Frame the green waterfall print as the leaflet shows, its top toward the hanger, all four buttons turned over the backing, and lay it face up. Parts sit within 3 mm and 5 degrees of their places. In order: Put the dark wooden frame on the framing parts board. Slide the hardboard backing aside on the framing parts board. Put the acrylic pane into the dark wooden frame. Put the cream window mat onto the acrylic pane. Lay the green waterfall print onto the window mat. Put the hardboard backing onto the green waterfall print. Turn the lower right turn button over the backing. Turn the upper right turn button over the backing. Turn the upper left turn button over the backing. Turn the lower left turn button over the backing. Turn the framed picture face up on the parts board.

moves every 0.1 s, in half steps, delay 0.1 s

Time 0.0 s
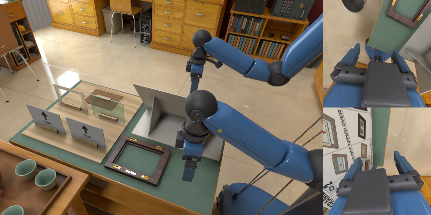C541 R545647450500600500514500599094e618607424 L527639341500600500514500599094e600606317

hold
B500501495
B501503482
B503505466
B504507452
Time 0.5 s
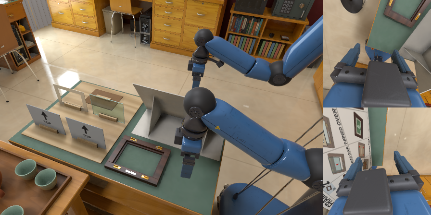C541 R550647455500600500520500598094e621607425 L526639347500600500520500598094e597606319

B505508442
B506509436
B506509437
B504508442
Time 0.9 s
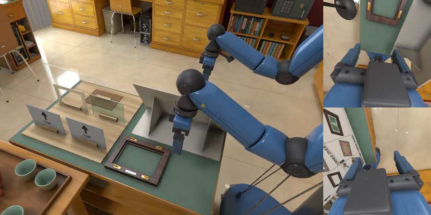C541 R567647471500600500538500593094e631607427 L524640369500600500538500593094e588606328

B503507452
B503505466
B502503483
hold
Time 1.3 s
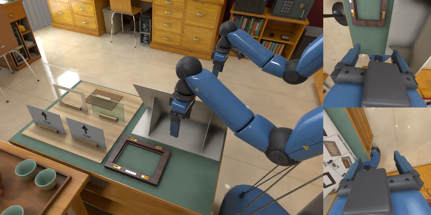C541 R578647478500600500547500588094e638607428 L524639382500600500547500588094e584606334

hold
hold
hold
L498510499500488500460
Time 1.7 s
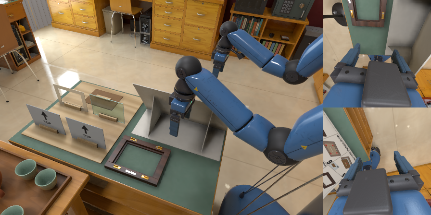C541 R578647478500600500547500588094e638607428 L524639381500600500547500588094e584606334

L494522498500474500460
L489534495500460500460
L484544496500450500500
L483550495500446500460
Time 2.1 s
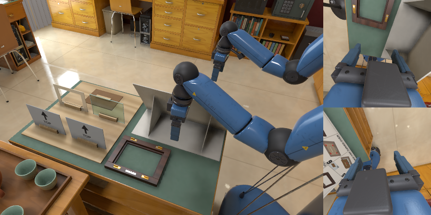C541 R578647478500600500547500588094e638607428 L522647381500600500520500598077e584606333

L483550493502442501471
L485548494502442501500
L487548495500442500500
L484550496500442500500
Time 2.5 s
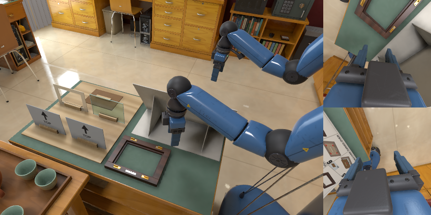C541 R578647478500600500547500588094e638607428 L518658379501600500476500597048e583606333

L484550496500442500500
L486550496500442500500
L486548496502442501500
L487546499501440503500
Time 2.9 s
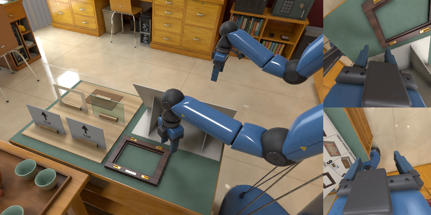C541 R578647478500600500547500588094e638607428 L515670379501600501436500577048e580605333

L487546499499442502500
L490542498500446500500
L490536498500452500500
L491526501499466502500
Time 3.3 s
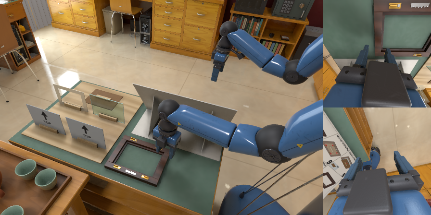C541 R578647478500600500547500588094e638607428 L513679378501600500410501544048e577604335

L496516500499478502500
hold
L500500500
L500498500500500500500
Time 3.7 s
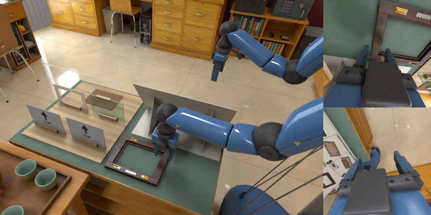C541 R578647478500600500547500588094e638607428 L512682378500600500406500535048e577603335

hold
L500504500
L500522500
L502540501
L503546499
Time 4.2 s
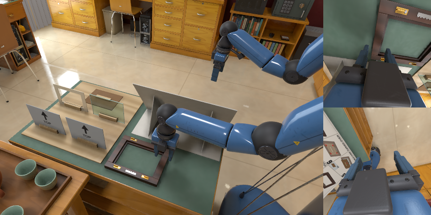C541 R578647478500600500547500588094e638607428 L512685378500600500406500534048e575602336

L503540499502500501460
L500522500502500501460
L500506500500500500460
L500500500500500500460
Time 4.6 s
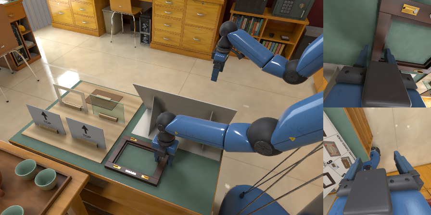C541 R578647478500600500547500588094e638607428 L512692378500600500406500535033e573601338

hold
hold
R503498497 L500496500
R514498488504508502500 L500476500
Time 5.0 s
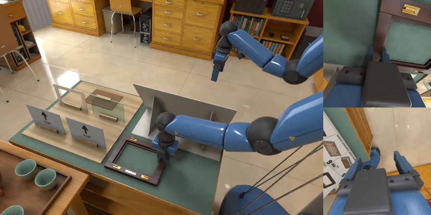C541 R578647478500600500547500588094e638607428 L512692378500600500406500535024e573601338

R529498478508516506500 L500452500
R546496463514524508500 L499426497502500505500
R560496452519532510500 L499404497505500509500
R567496446520536515500 L497394497508500512500
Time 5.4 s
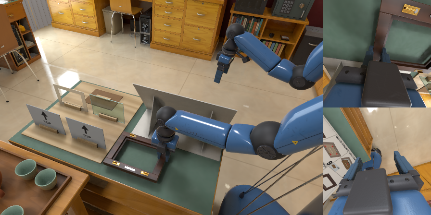C541 R586647472496600508560496580094e650612416 L512680378499600501406499534024e579605333

R569494445519538517500 L495392496510500513500
R569496445517538516500 L496394498509500515500
R567498446516536518500 L495394502507500514500
R561498450516532518500 L494394504507500514500
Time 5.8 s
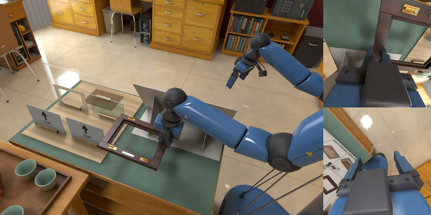C541 R601645459489596525581494558094e674612399 L511656378489599508407487534024e584607329

R556496456513528516500 L496392505508500517500
R539496469510520513500 L498392506508502517500
R526498481505512509500 L497392507508502517500
R512500492503506503500 L496400509509500515500
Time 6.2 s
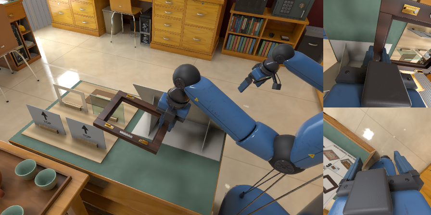C541 R611645451484592537591499542094e691607392 L511632378479597515409475533024e584607330

L494412508508500512500
L496434505505500509500
R500500500 L497456503504500506500
L499478502502500505500
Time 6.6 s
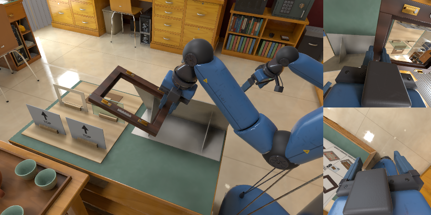C541 R612645450484591538592500540094e691606392 L510616380472594519411467531024e581606332

hold
hold
hold
L500498500501500503500
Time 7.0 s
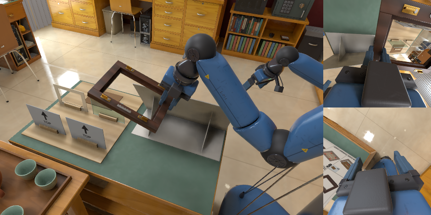C541 R612645450484591538591500540094e691606392 L510614380471594520411466531024e581606332

B499498502
B498495507
B497491512
B495486517
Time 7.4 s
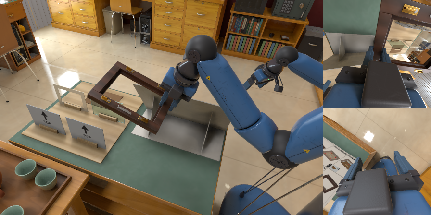C541 R612645451483591537591499542094e692606394 L511614378470593520411465529024e584606332

B494482521
B493479526
B492476531
B491473536
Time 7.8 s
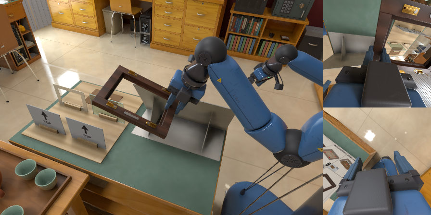C541 R611645454480591536587500549094e696606404 L516614374469593517409465522024e592606333

B490470540
B488466543
B488463546
B487460550
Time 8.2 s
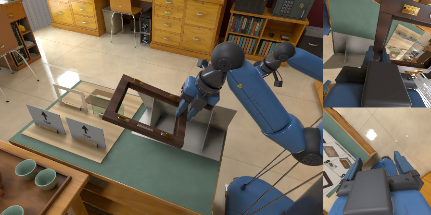C541 R609645458476591533580499560094e699606420 L525614366467593513407465510024e606606336

B487458554
B486456556
B486454558
B485453561
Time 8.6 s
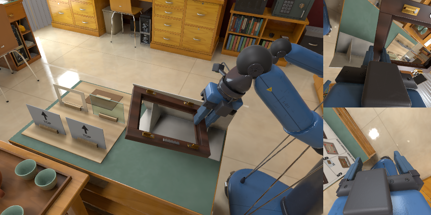C541 R605645464470591528568500573094e701606442 L539614359465593507406465494024e624606343

B485451563
B485450563
B485450564
B484450564
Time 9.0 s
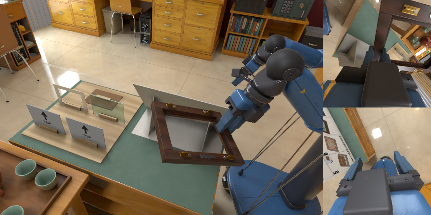C541 R600645469465591522552500585094e698606466 L556614353464593500410465475024e642606354

B484449564
B484449565
B485450564
B485451563
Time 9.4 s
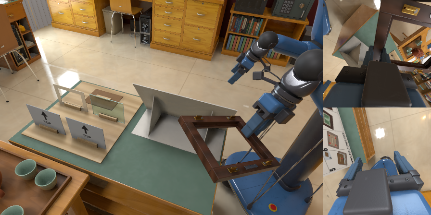C541 R593645473462591514534500594094e690606490 L573614351465593493416465458024e657606369

B485451562
B485453560
B486455557
B486457555
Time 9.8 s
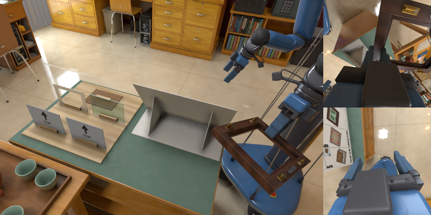C541 R587645476460591507516500599094e679606510 L590614352467593486426465443024e669606385

B487459552
B488462549
B488464546
B489467542
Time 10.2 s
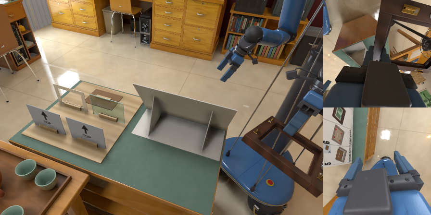C541 R581645477459591501501500600094e667606525 L603614355470593481435465432024e676606400

B490470538
B491474534
B492477529
B493481525
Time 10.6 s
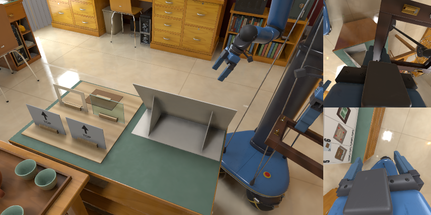C541 R577645478459591496490500600094e657606535 L612614359472593478443465426024e680606411

B494485520
B496488515
B498491511
B499496506
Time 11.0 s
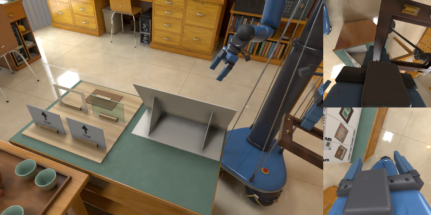C541 R575645478460591494485500599094e652606539 L616614360473593477447465423024e681606417

B499499502
B499498501
B499495503
B498491505
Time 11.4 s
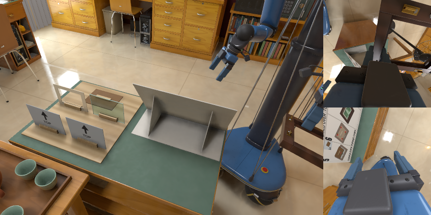C541 R575645477459591494484499599094e651606539 L617614360473593477447465422024e681606418

R498500504498500499500 B497488507
B497486509
B497483510
B496481512
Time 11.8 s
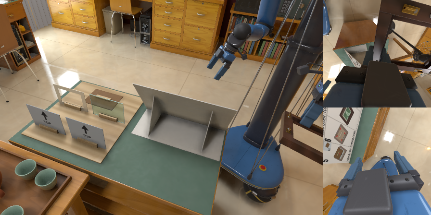C541 R571645480460591492482500598094e646606544 L616614364474593476450465421024e679606423

B495478514
B494476515
B494473517
B494470519
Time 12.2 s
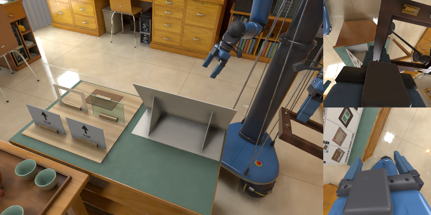C541 R566645484460591491477500597094e638606551 L616614370475593475453465419024e676606432

B494467520
B493466521
B492464522
B492462524
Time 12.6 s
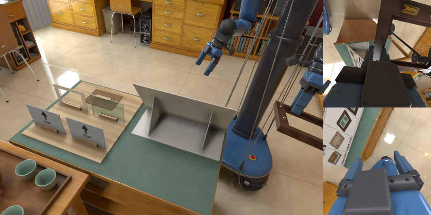C541 R557645489461591488471500596094e625606561 L615614379477593473459465416024e671606444

B492459526
B491457527
B491456527
B491454528
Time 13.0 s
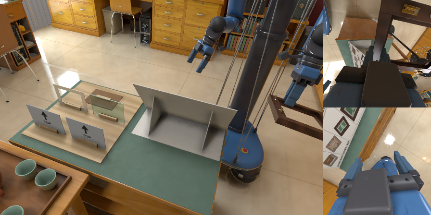C541 R547645494462591485463500593094e608606571 L613614389479593471466465413024e664606459

B491452530
B490451531
B490450531
B490449532
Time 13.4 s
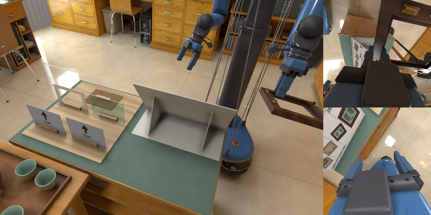C541 R534645499464591481454500589094e587606582 L610614401482593469474465410024e653606476

B490447533
B489446533
B489446534
B489446534
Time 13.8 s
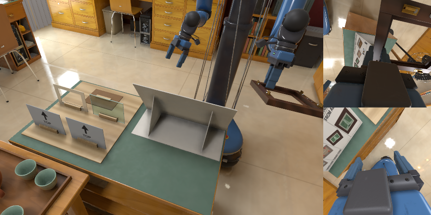C541 R519645503466591477445500584094e564606591 L605614414485593468484465408024e641606492

B489445534
B489445534
B490444535
B490444535
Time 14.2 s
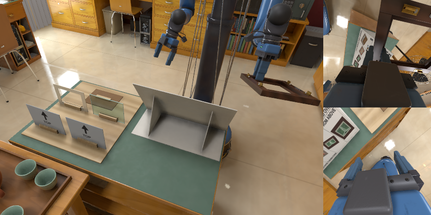C541 R504645506469591474437500577094e539606598 L599614426489593466494465406024e626606508

B489445535
B489445534
B489445534
B489446534
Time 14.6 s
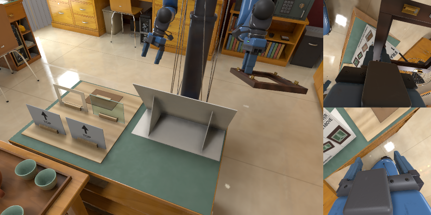C541 R488645507472591471429500570094e513606602 L591614438492593465504465406024e609606522

B489447533
B490448532
B490449532
B490450532
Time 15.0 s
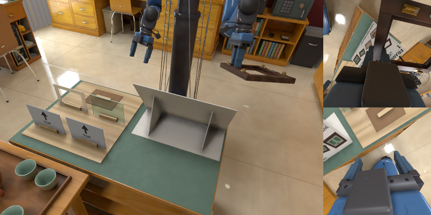C541 R473645506475591468422500562094e488606603 L583614448496593464513465407024e592606534

B490451530
B491452529
B491454529
B491456528
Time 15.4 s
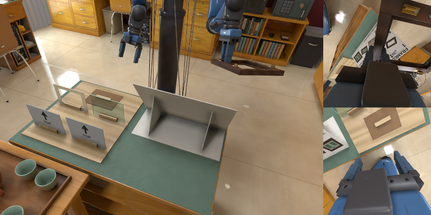C541 R459645504478591466416500555094e466606602 L574614457499593464522465409024e576606543

B491458526
B492459525
B492461524
B492464523
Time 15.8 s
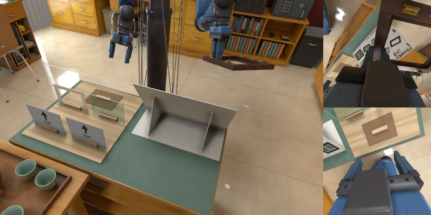C541 R448645502481591464412500548094e446606600 L566614463502593464529465411024e561606549

R500500500 B493466521
B494468520
B494471519
B494473517
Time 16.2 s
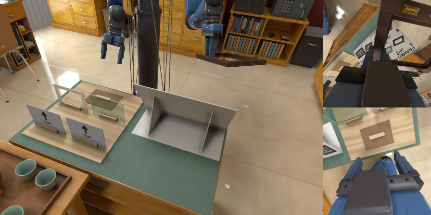C541 R439645499483591463409500542094e432606597 L560614468504593465535465413024e549606553

B495475515
B495478514
B496481512
B496484510
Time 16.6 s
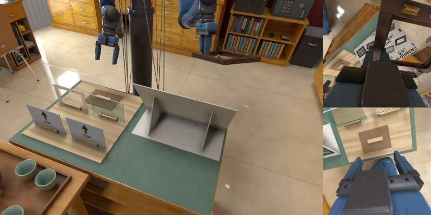C541 R433645497485591462408500539094e421606594 L555614471506593465538465414024e540606556

B497486508
B497489507
B498492505
B499495503
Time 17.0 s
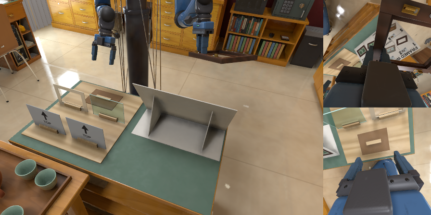C541 R430645495485591462407500537094e416606593 L552614472507593465540465415024e536606557

B500497502
hold
hold
hold
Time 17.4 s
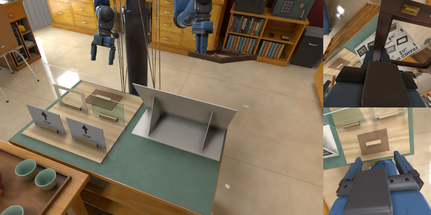C541 R430645495486591462407500536094e415606593 L552614472507593465541465415024e535606557

hold
hold
B500499500
B497492501
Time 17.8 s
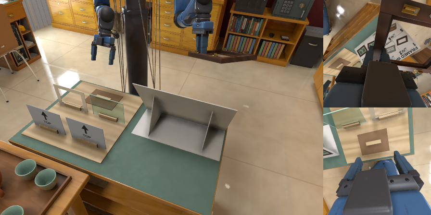C541 R430645495485591462407500536094e415606592 L552614473507593465541465415024e535606557

B494481502
B491471502
B489465503
B488463503
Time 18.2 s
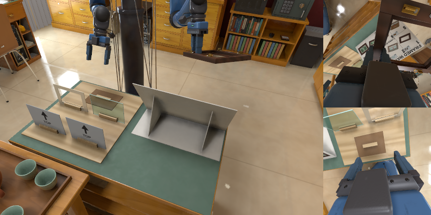C541 R419645495485591462407500536094e403606592 L542614473507593465541466416024e524606558

B489465503
B491472502
B494482502
hold
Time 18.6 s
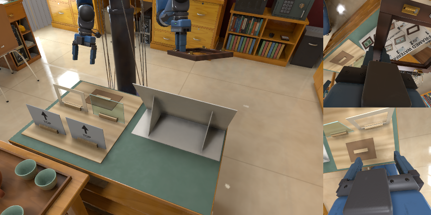C541 R405645495487591462406501535094e390606592 L527614474508593465542465416024e511606558

hold
hold
hold
hold
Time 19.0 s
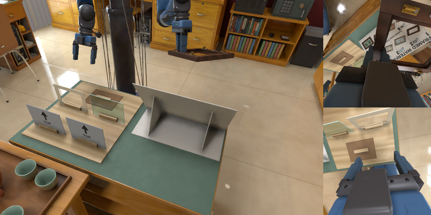C541 R407645495486591462406500535094e390606592 L530615474507593465542466416024e511606558

hold
hold
hold
hold
